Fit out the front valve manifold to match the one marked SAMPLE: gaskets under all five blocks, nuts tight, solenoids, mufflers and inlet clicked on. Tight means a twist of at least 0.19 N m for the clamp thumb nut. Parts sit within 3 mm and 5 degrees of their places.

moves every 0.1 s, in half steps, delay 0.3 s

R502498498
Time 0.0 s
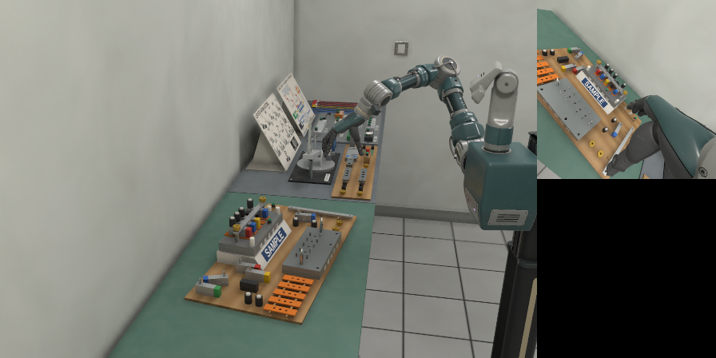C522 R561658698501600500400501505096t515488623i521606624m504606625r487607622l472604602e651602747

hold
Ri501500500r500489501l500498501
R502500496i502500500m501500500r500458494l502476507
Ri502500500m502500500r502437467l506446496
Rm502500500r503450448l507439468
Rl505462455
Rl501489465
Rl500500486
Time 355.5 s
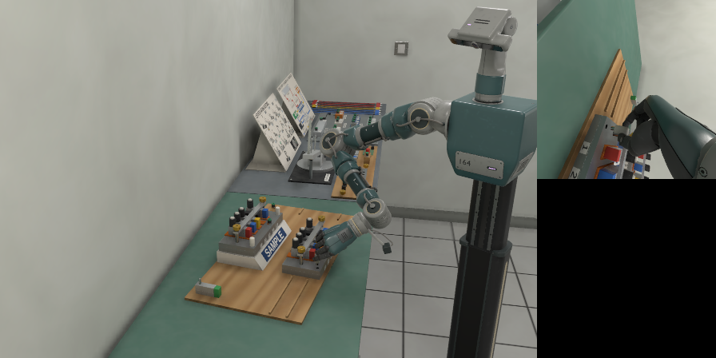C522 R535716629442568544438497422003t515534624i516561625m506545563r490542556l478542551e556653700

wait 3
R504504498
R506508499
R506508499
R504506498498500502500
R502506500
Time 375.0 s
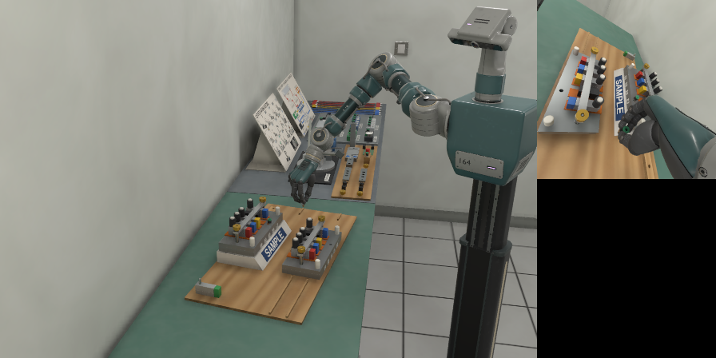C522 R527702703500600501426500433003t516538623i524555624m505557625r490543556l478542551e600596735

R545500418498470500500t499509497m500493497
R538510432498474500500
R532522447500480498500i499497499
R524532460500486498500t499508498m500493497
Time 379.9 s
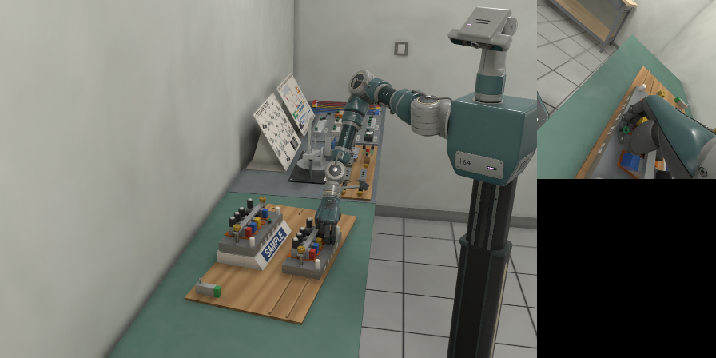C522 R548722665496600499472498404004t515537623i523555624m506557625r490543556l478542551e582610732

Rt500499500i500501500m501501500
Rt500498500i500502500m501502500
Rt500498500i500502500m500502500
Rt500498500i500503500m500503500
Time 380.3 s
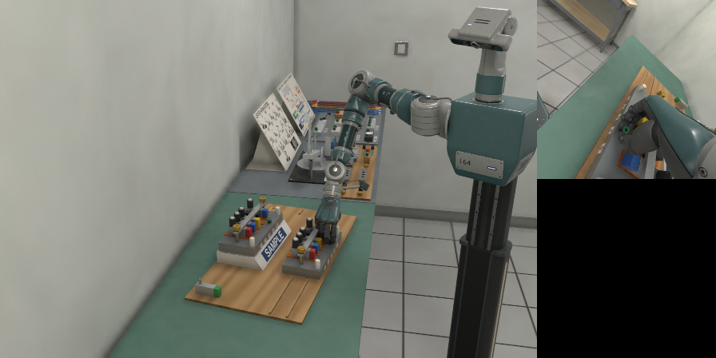C522 R548722665496600499472498404004t515537623i524555624m505557625r490543556l478542551e582610732

R502500496t500497500i500504500m500504500
hold
Ri500503500m500504500r500499502l500500502
Rt500498500i500503501r500498506l500499503
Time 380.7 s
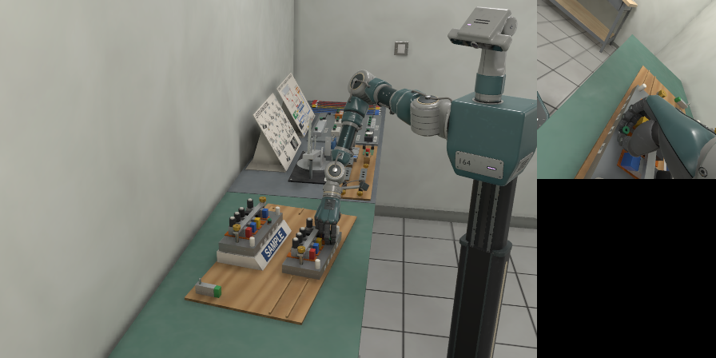C522 R548722665497600499472498404010t515534624i524558624m506559625r490543556l478542551e582611732

Rt500498501r500499504l501497504
R500496498i500502501r500499503l501498505
R500490498r500498503l500500503
R500484498502498498500r500498503l500500503
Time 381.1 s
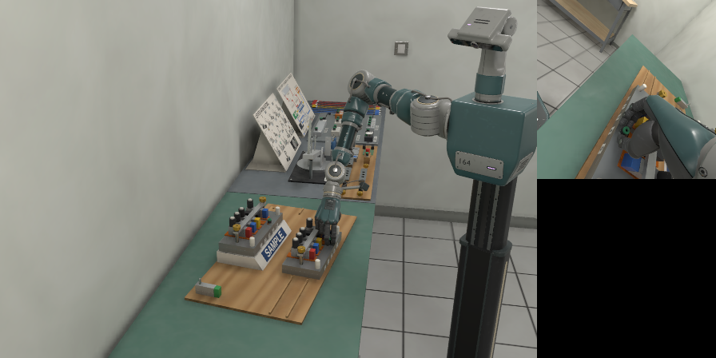C522 R548722665497600499472498404017t515531624i524562624m506564625r490542558l478541553e582611732

R500480498502498496500t500504500i500498500m500497500r500500504l500500503e498486498
R500478496500500496500t500506500i500495500m500495500
R500478496500500496500t500506500m500495500
Rt500505500i500495500m500495500
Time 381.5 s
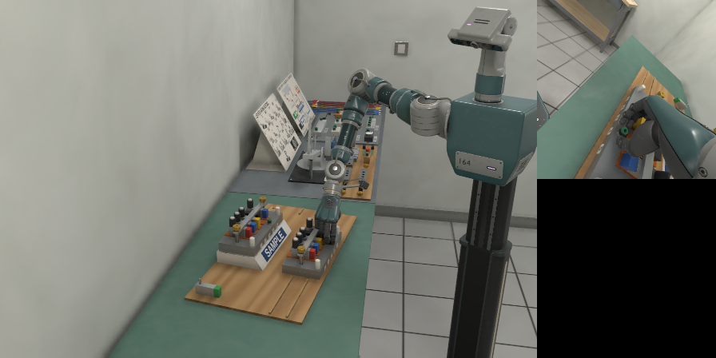C522 R548720665497600499473498404020t515529625i524564625m506565625r490539563l478540557e582609731

Rt500505500i500495500m500495500
R500504498t500505500i500495500m500495500
R500506498t500505500i500494500m500495500
R502506498t500504500i500495500m500495500
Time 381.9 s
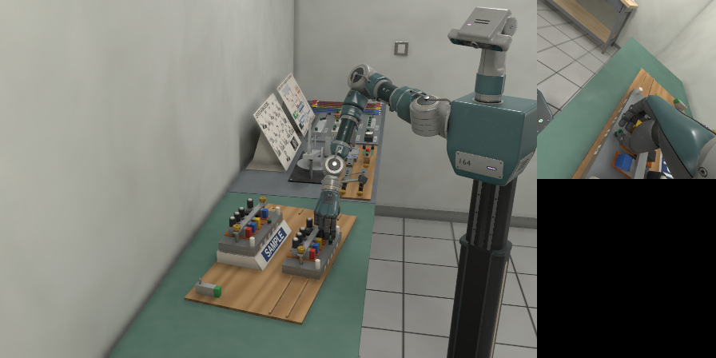C522 R548716665500600499473499404008t515536625i524559625m506559625r490540566l478539560e582605731

R502506498t500506498i499497499m500497499l501500499
R502510498t501513495i498494497m500495497r500500498l501500498
R502516498t502520492i497492496m499492496r500500497l501500497
R500518498t502521491i498491496r500500497
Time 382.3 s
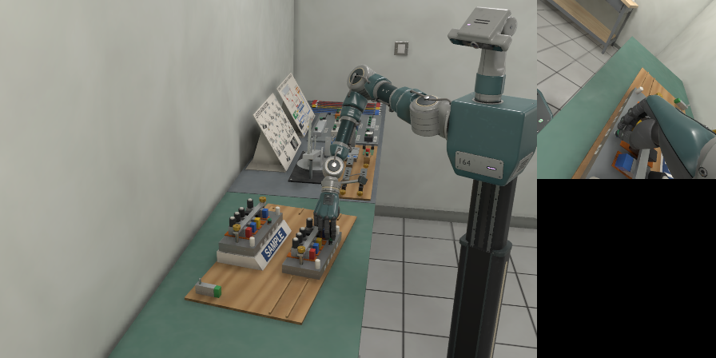C522 R547718665500600499473499404000t515541625i524552626m506553625r490540566l478539560e581606731

R500522498r500500497l501500497
R500522498m500494497r500500497
R500524498r500500497l500500498
Rr500500497l500500498
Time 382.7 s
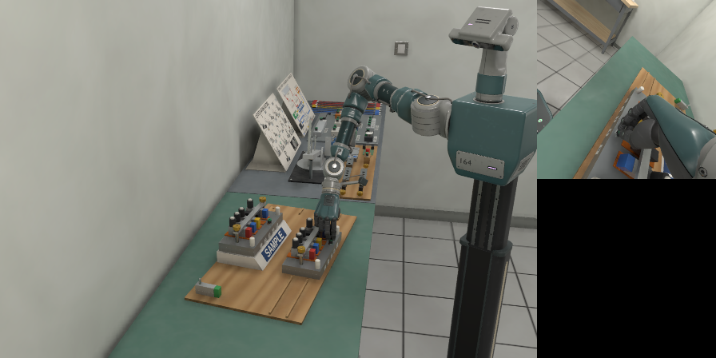C522 R548718665499600499473499404000t515543624i523550624m506550623r490540563l479539557e581607731

hold
Rr500501498l500501498
hold
R500522498
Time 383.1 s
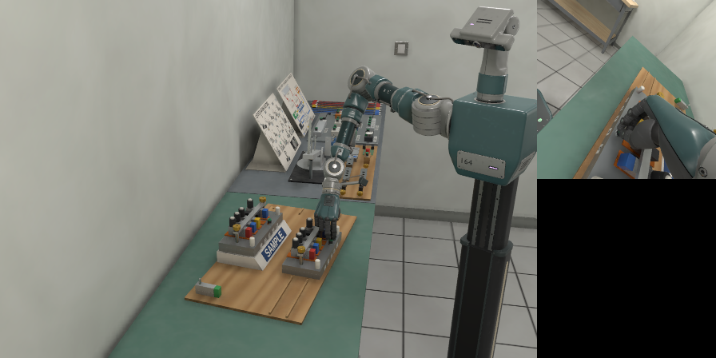C522 R548719665499600499473499404000t515543624i524549624m506549623r490540560l479540555e581608731

R500512498r499501499l500501498
R500502500
R500494498
R500488498t502519492i497493497r500501499
Rt501511496i499498499m499499499r500500501l500499501
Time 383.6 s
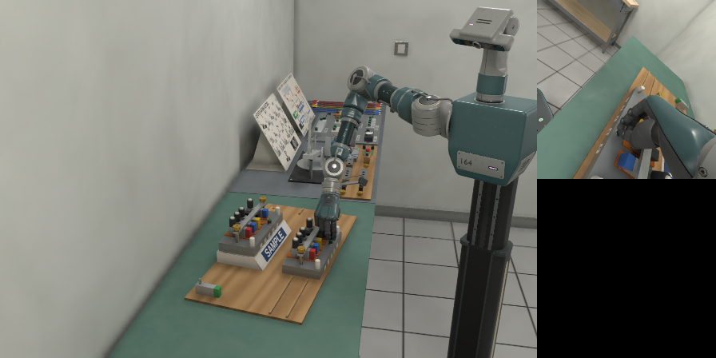C522 R548719665500600500474500404000t515544624i524549624m506550623r490541557l478541552e580607731

Rt500496499i500506500m500508501r500501504l501498506
R502498496t500485501i500514502m500514502r500499505l501498505
Rt500484501i500513501
Ri500508500r500498504l500500502
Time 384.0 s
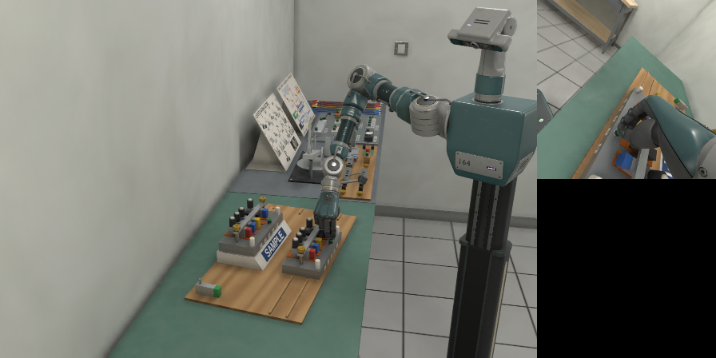C522 R547717665500600500473499404000t515545624i524551625m506551624r490542557l478541551e582606731

Rl500500502
Rr500499503
Rr500500502l500500502
R502508498
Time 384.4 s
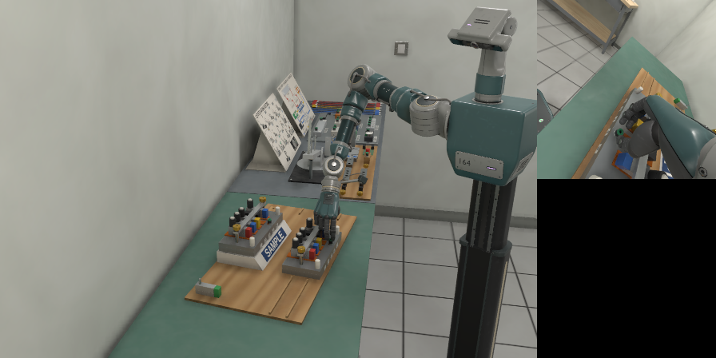C522 R548717665500600499473499404019t515530624i524564626m506564626r490540562l479539556e582606731

R502516498
R500520498
R500518498
R502512498
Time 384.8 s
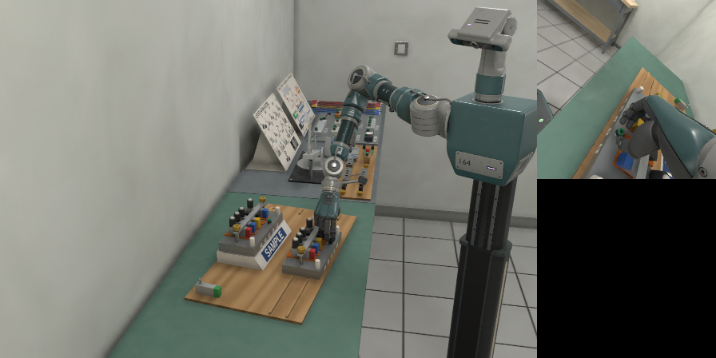C522 R548718665500600499473499404021t515529624i524564625m506564626r490540565l478539559e582606731

R502506498
hold
hold
Rt500503500i500498500m500496500
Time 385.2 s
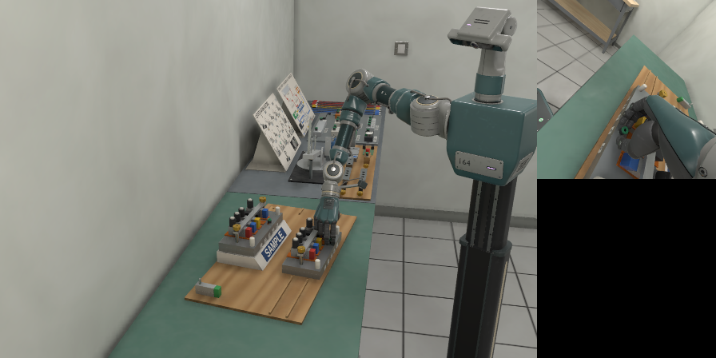C522 R548722665500600499473499404021t515529624i524564625m506564626r490540566l478539559e581609731

Rt500505500i500495500m500494500
hold
Rt500504500i500495500m500496499
Rt500504500i500496500
Rt500502499i499499499m500498499
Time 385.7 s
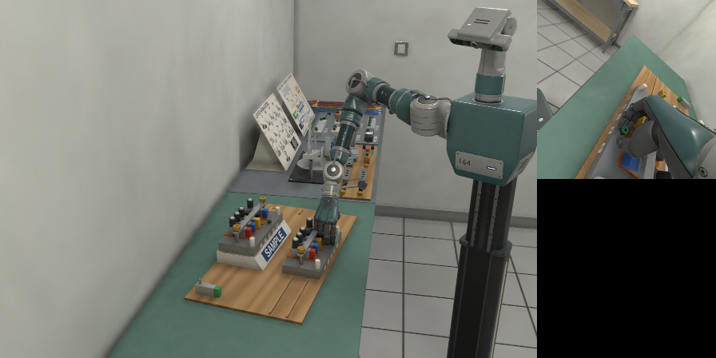C522 R548722665500600499473499404016t515531624i524562625m506561626r490540566l478539559e580610731

Rt500507498i499498499m500495498r500501498l501500499
Rt501512496i499496498m500493497r500500497l501500497
Rt501511496r500500497
Rt501511496i499495498m499492497r500500497l501500497
R502494496r500500497
